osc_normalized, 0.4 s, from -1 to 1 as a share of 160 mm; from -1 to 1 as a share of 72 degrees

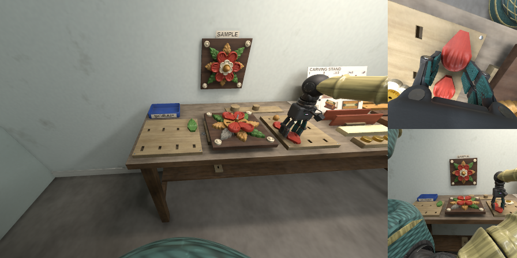R 767 -286 3, 0 -1 -100, -36 93 0, 57. Camera 133 25 406, 76 24 -60, 30 -96 0

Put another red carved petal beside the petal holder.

[0.000, 0.001, -0.043, 0.000, 0.000, 0.000, 0.25]
